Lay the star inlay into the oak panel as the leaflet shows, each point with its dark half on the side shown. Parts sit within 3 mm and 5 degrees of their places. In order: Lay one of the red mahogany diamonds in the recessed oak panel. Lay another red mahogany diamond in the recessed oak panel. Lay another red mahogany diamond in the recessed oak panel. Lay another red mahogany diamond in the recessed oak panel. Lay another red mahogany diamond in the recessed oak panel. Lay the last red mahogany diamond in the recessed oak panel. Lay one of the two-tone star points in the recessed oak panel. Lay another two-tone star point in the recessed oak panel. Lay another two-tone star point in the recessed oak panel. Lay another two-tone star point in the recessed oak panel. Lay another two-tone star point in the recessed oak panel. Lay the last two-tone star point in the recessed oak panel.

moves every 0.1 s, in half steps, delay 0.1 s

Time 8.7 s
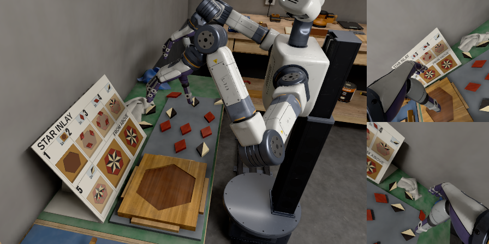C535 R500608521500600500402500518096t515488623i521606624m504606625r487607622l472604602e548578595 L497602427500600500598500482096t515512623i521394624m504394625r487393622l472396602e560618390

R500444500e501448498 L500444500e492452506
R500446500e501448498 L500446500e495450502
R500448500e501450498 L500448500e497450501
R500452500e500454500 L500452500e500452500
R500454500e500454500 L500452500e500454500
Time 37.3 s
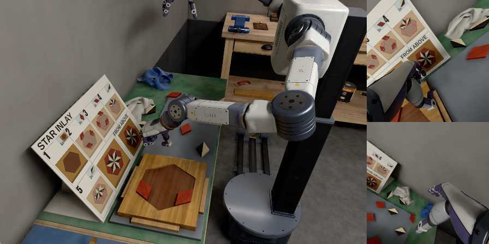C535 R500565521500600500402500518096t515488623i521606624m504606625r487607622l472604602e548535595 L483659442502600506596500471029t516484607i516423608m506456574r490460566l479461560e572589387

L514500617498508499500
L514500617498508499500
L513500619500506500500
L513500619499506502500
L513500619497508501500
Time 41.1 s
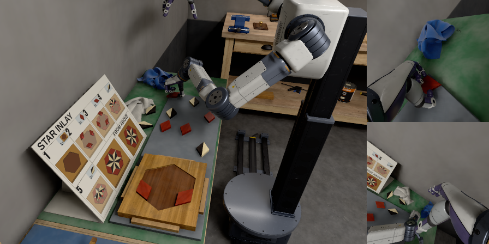C535 R500565521500600500402500518096t515488623i521606624m504606625r487607622l472604602e548535595 L496673553500600500584500446024t516480606i517427607m506456574r490460566l479461559e542626460

L500480500500502500500t500496499i500504499m500500497r500500497
L500460489500506500500t500495499i501505499m500500497l501500498
L501442473500510500500t500494499i501507499m500500497r500499498l501499498
L501442443501514498500
L501458411501516498500t501492498i501508497m500500497r500499498l500499498e495472405
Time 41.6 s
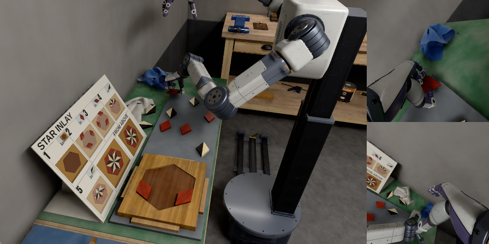C535 R500565521500600500402500518096t515488623i521606624m504606625r487607622l472604602e548535595 L496664550500600500582500442023t516480607i517427608m506456568r490460561l479460555e540623453

L501476388503514499500e507472384
L503490382503514497500t501490497i502510496m500500497r500499498l500500498
L504498381501514496500
L503500382501516496500t500489497m500499498r500499498l500499498
L502500380501516498500
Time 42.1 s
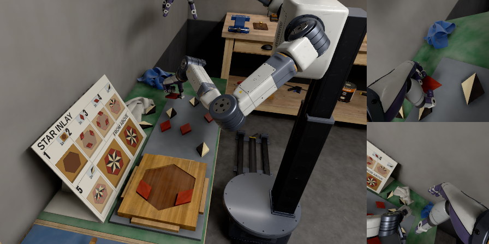C535 R500565521500600500402500518096t515488623i521606624m504606625r487607622l472604602e548535595 L497660525501600502575500433023t517480607i517427608m506456565r490458559l479460553e543618430

L502500380501514498500i501511496m500499499r499499498
L502500380501514498500
L504500381501514496500
L504500381503514497500
L503500382503514499500
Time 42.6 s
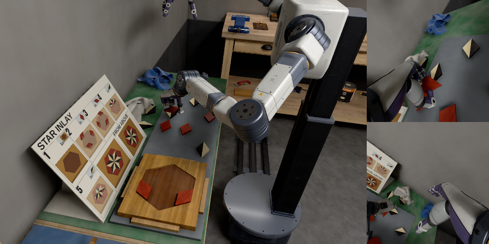C535 R500565521500600500402500518096t515488623i521606624m504606625r487607622l472604602e548535595 L497660494503600502565500424024t516480607i516427608m506455564r490457557l478458552e554606405

L501500382501516498500
L501502382501516498500
L502502380501516496500
L503500382501514496500
L503500382501514498500
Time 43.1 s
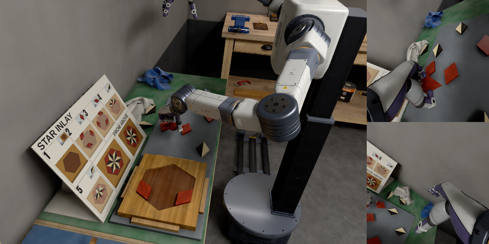C535 R500565521500600500402500518096t515488623i521606624m504606625r487607622l472604602e548535595 L498660465505600503555500416024t516480607i516427608m506455564r490457557l478458552e567592390

L503500382501514498500
L502500380501516498500
L504500381501516496500
L503504389501516498500
L502510399501516498500e501492498
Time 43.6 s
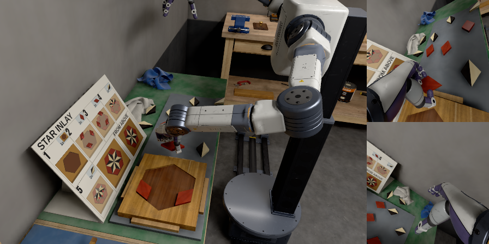C535 R500565521500600500402500518096t515488623i521606624m504606625r487607622l472604602e548535595 L499660432507600504543500410024t516480607i516427608m506455563r490457557l478458552e576583384

L502516422501514498500
L499520449501512498500
L501520473499508497500
L500512489
L501504498
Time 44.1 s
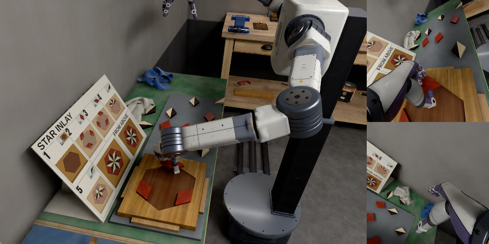C535 R500565521500600500402500518096t515488623i521606624m504606625r487607622l472604602e548535595 L499663417509600504534501406024t516480607i516427608m506455563r490457557l478458552e574584385

hold
hold
L502512501499500502500
L503524499
L502524501499500502500
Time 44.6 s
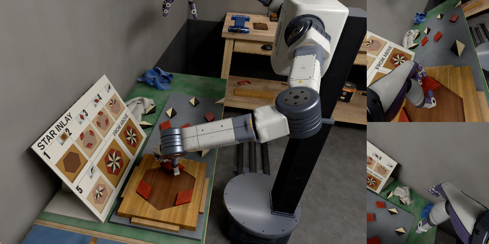C535 R500565521500600500402500518096t515488623i521606624m504606625r487607622l472604602e548535595 L500665417509600503533500406024t516480607i516427608m506455563r490457557l478458552e574585385

L502516501
L502506505
L503502510
hold
hold
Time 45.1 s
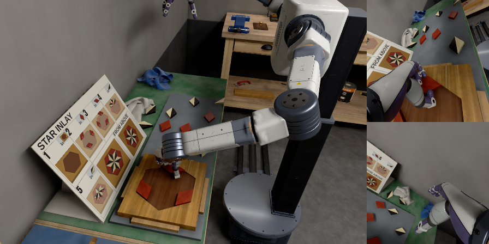C535 R500565521500600500402500518096t515488623i521606624m504606625r487607622l472604602e548535595 L500668417508600502534500406024t516480607i517428608m506455563r490457557l478458552e574586385

hold
Lt500491498i501508498m500500499l500500499
Lt500497499i500503499m500500499l500500499
Lt500501500i500499500m500500501l500500501
Lt500503500i500496500m500500501l500500501
Lt499505500i499495500
hold
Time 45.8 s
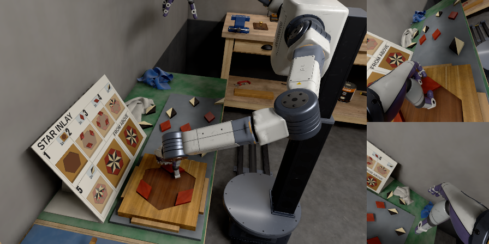C535 R500565521500600500402500518096t515488623i521606624m504606625r487607622l472604602e548535595 L500668418508600503533500406027t516482607i516425608m506455564r489457557l478458552e574586385

Lt500501500i499497500m500501503r500502502l501500502
Li500499500m500501507r500501504l501503503
L500498500m500501507l501502504
L500488500m500500506r500501506l500501502
L499474504499498502500m500500504l501500502
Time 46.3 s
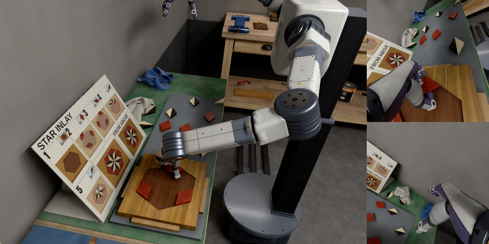C535 R500565521500600500402500518096t515488623i521606624m504606625r487607622l472604602e548535595 L500668418508600503533500406030t515484607i516422608m506456571r490459560l478461555e574586385

L496462522499492502500r500501504
L492458546499488502500l501500502
L489466574499486502500m500500501r500500502l500500502
L486480595499486502500
L484492605499486504500l500500502
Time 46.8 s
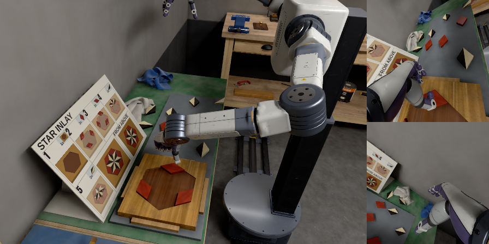C535 R500565521500600500402500518096t515488623i521606624m504606625r487607622l472604602e548535595 L498659429506600502541499409030t515484607i516422608m506456574r490460566l478461558e575582384

L484498605499486504500
L484500607499486504500
L484500607499486502500
L483500604501486503500e458528528
L484500605499486504500e456532533
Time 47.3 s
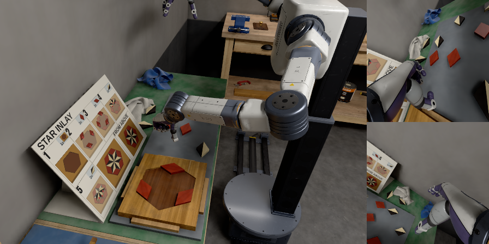C535 R500565521500600500402500518096t515488623i521606624m504606625r487607622l472604602e548535595 L494659455504600501552499415030t515484607i516422608m506456574r490460566l478461560e569589388

L484502605499486504500e454538539
L484506605499486504500e454544545
L485516590499486502500
L488524576499486502500
L493534550499486502500
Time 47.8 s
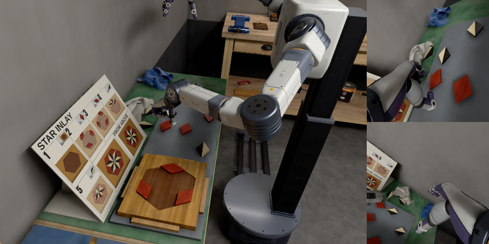C535 R500565521500600500402500518096t515488623i521606624m504606625r487607622l472604602e548535595 L490661480501600501562500421030t515484607i516422608m506456574r490460566l478461560e558598398

L498532525499490504500
L500520506
L499508502
L500502500500500500500
hold
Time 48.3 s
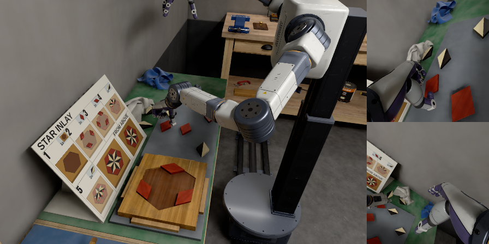C535 R500565521500600500402500518096t515488623i521606624m504606625r487607622l472604602e548535595 L489666485500600500566500425030t515484607i516422608m506456574r490460566l478461560e555604403

hold
L499516497500498500500
L499532497498496499500
L501536498
L500526500500498500500
L500514500
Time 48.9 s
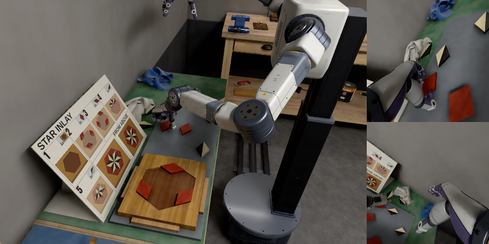C535 R500565521500600500402500518096t515488623i521606624m504606625r487607622l472604602e548535595 L489671485500600499567499426030t515484607i516422608m506456574r490460566l478461560e556606404

hold
hold
Lt501497499i501504499
L500500500t501496499
Lt501495499i501505500
Lt501495500i500505501
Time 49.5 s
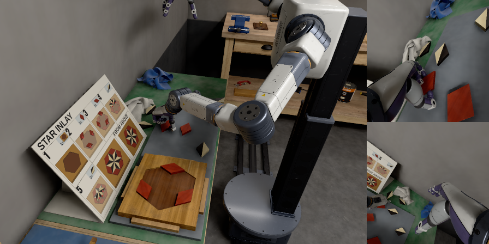C535 R500565521500600500402500518096t515488623i521606624m504606625r487607622l472604602e548535595 L489673485500600500568500426026t516482607i517425607m506456574r490460566l478461560e556607404

Lt500499500i500502500
Lt500498500i500503499m500500499r500500499l501500499
L500500500t500497499m500500497r500500497l501500498
L500488500t500496499i500504499l501500497
L499472497t501495499i501505499m500500497r500500497
L498450482501502498500t500494498i501506498m500500497r500500497l500500498
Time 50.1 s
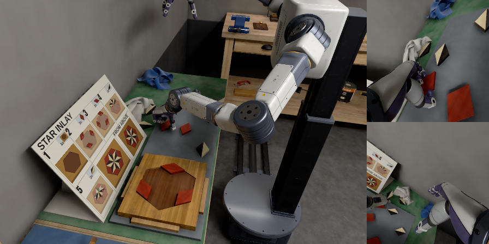C535 R500565521500600500402500518096t515488623i521606624m504606625r487607622l472604602e548535595 L489671485500600500568500426024t516480607i516427608m506456572r490460564l479461557e556607404

L497438461503504497500t500493498i501507498m500500497l500499498
L496446427503504497500i501508497m500500497r500499497l500499498
L495466401503504497500
L492484385503504497500t500491498i501509497m500500497r500499498l500499498
L491494380503506497500
